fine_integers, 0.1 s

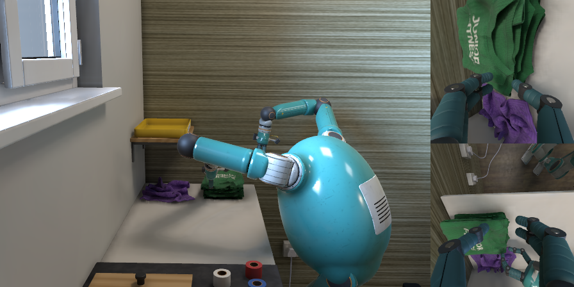R 425 -198 193, 14 11 -98, -63 78 0, 45, tips 0 -31 146, 12 30 146, -12 30 147. L 591 -48 97, 44 -57 -69, -43 54 -72, 31, tips 0 25 146, 12 -23 147, -12 -23 147. Base. Camera -625 1473 702, 60 -77 -21, -79 -62 1
42524,-19837,19262,-9879,28051,855,4485,0,-3149,14594,1151,3044,14647,-1152,3047,14657,59056,-4837,9675,-8755,25297,-10804,3119,0,2479,14558,1151,-2350,14701,-1152,-2349,14687,0,0,0

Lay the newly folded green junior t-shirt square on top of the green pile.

42523,-19842,19260,-9879,28050,859,4458,0,-3146,14600,1151,3021,14647,-1151,3023,14657,59781,-5274,9767,-8783,25383,-10684,3108,0,2502,14556,1152,-2275,14689,-1151,-2274,14676,-2,2,0
